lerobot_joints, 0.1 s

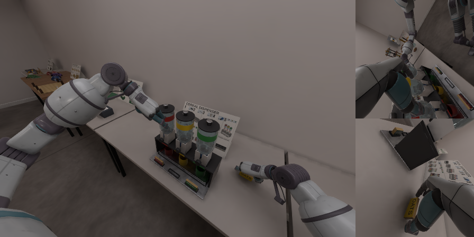R joints 48 42 -36 106 54 -57 -45, 711 -181 33, 40 -13 -91, 29 96 0, 59, tips 22 4 154, 21 112 155, 9 54 93. L joints 56 66 -14 119 108 -82 -71, 576 303 363, 42 -12 -90, 26 97 -1, 60, tips 21 -3 153, 21 -112 155, 9 -54 92. Torso joints 485. Base. Camera 194 35 688, 76 33 -56, 39 -92 0
{"right_j1.pos": 47.6, "right_j2.pos": 42.0, "right_j3.pos": -35.8, "right_j4.pos": 105.8, "right_j5.pos": 53.8, "right_j6.pos": -57.1, "right_j7.pos": -45.1, "right_grip.pos": 50, "right_thumb_x.pos": 21.7, "right_thumb_y.pos": 3.8, "right_thumb_z.pos": 153.6, "right_index_x.pos": 21.1, "right_index_y.pos": 112.3, "right_index_z.pos": 154.5, "right_middle_x.pos": 8.6, "right_middle_y.pos": 54.1, "right_middle_z.pos": 93.0, "left_j1.pos": 56.4, "left_j2.pos": 65.8, "left_j3.pos": -13.8, "left_j4.pos": 119.4, "left_j5.pos": 107.8, "left_j6.pos": -81.9, "left_j7.pos": -71.3, "left_grip.pos": 50, "left_thumb_x.pos": 21.0, "left_thumb_y.pos": -3.2, "left_thumb_z.pos": 153.2, "left_index_x.pos": 20.9, "left_index_y.pos": -112.3, "left_index_z.pos": 154.6, "left_middle_x.pos": 8.7, "left_middle_y.pos": -54.3, "left_middle_z.pos": 92.4, "t1.pos": 485.1, "forward.pos": 0.0, "left.pos": 0.0, "turn_left.pos": 0.0}

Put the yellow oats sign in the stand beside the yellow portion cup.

{"right_j1.pos": 47.6, "right_j2.pos": 42.0, "right_j3.pos": -35.8, "right_j4.pos": 105.9, "right_j5.pos": 53.8, "right_j6.pos": -57.1, "right_j7.pos": -45.1, "right_grip.pos": 45, "right_thumb_x.pos": 20.7, "right_thumb_y.pos": 7.8, "right_thumb_z.pos": 153.6, "right_index_x.pos": 21.2, "right_index_y.pos": 107.3, "right_index_z.pos": 154.5, "right_middle_x.pos": 8.5, "right_middle_y.pos": 54.1, "right_middle_z.pos": 93.1, "left_j1.pos": 56.4, "left_j2.pos": 65.8, "left_j3.pos": -13.8, "left_j4.pos": 119.4, "left_j5.pos": 107.8, "left_j6.pos": -81.9, "left_j7.pos": -71.3, "left_grip.pos": 51, "left_thumb_x.pos": 21.0, "left_thumb_y.pos": -3.3, "left_thumb_z.pos": 153.2, "left_index_x.pos": 20.9, "left_index_y.pos": -112.5, "left_index_z.pos": 154.6, "left_middle_x.pos": 8.7, "left_middle_y.pos": -54.3, "left_middle_z.pos": 92.5, "t1.pos": 485.1, "forward.pos": 0.0, "left.pos": -0.1, "turn_left.pos": 0.0}
